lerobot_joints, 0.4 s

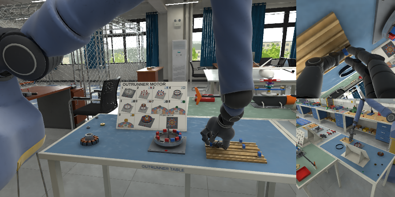R joints 17 122 -90 114 24 10 47, 350 -832 34, 65 5 -76, 50 72 48, 2, tips 0 -14 177, 15 13 179, -15 8 178. Torso joints 656. Base. Camera -493 -601 441, 97 6 -23, 6 -100 -4
{"j1.pos": 16.5, "j2.pos": 121.7, "j3.pos": -89.6, "j4.pos": 113.7, "j5.pos": 24.3, "j6.pos": 9.9, "j7.pos": 47.4, "grip.pos": 1, "thumb_x.pos": 0.0, "thumb_y.pos": -13.7, "thumb_z.pos": 176.9, "index_x.pos": 15.2, "index_y.pos": 12.7, "index_z.pos": 178.9, "middle_x.pos": -15.2, "middle_y.pos": 8.3, "middle_z.pos": 178.1, "t1.pos": 656.4, "forward.pos": 0.0, "left.pos": 0.0, "turn_left.pos": 0.0}

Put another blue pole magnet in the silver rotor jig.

{"j1.pos": 16.5, "j2.pos": 122.0, "j3.pos": -89.5, "j4.pos": 113.8, "j5.pos": 24.3, "j6.pos": 10.0, "j7.pos": 47.5, "grip.pos": 0, "thumb_x.pos": 0.0, "thumb_y.pos": -3.3, "thumb_z.pos": 172.6, "index_x.pos": 15.2, "index_y.pos": 4.5, "index_z.pos": 174.8, "middle_x.pos": -15.2, "middle_y.pos": 4.2, "middle_z.pos": 175.1, "t1.pos": 656.5, "forward.pos": -0.1, "left.pos": 0.0, "turn_left.pos": 0.0}
